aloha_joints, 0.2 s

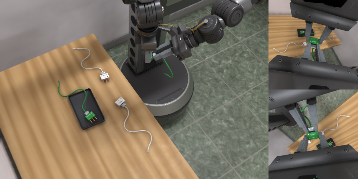R joints -10 136 29 133 -60 39 98, 358 -357 1067, 2 4 -100, 90 -45 0, 36. L joints 107 -15 -94 76 -25 30 -88, 374 -326 1067, -37 -75 -55, -90 45 0, 17. Torso joints 639. Camera 920 -793 1928, -45 31 -84, 53 85 3
[1.863, -0.269, -1.637, 1.324, -0.438, 0.528, -1.538, 0.15, -0.181, 2.366, 0.512, 2.318, -1.044, 0.686, 1.707, 0.32, 0.639]

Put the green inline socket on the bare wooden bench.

[1.863, -0.270, -1.638, 1.322, -0.437, 0.529, -1.538, 0.31, -0.182, 2.366, 0.512, 2.318, -1.044, 0.686, 1.707, 0.00, 0.639]
